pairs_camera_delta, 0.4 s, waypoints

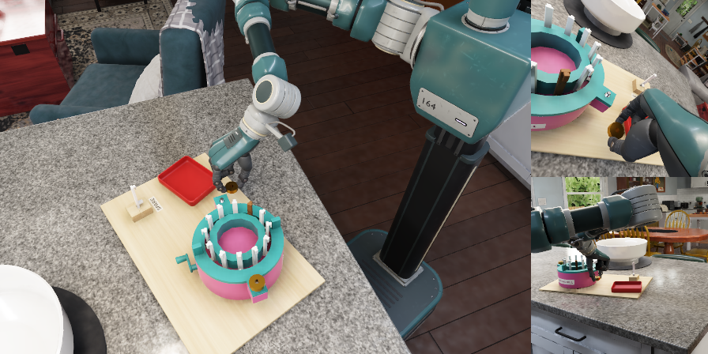R -74 19 850, -2 69 72, -93 25 -26, 11, tips 15 28 124, 15 64 125, 7 45 63, -10 44 55, -22 42 50. Base. Camera 721, -1 -66 -75

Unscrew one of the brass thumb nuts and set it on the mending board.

position x=+1 y=+15 z=+24 rotation rx=+0.3 ry=+5.4 rz=+6.0 grip=-11 thumb thumb_x=+2 thumb_y=+13 thumb_z=-3 index index_x=+2 index_y=-14 index_z=-4 middle middle_x=+0 middle_y=+0 middle_z=+0 ring ring_x=+0 ring_y=-1 ring_z=+0 little little_x=+1 little_y=+0 little_z=+0
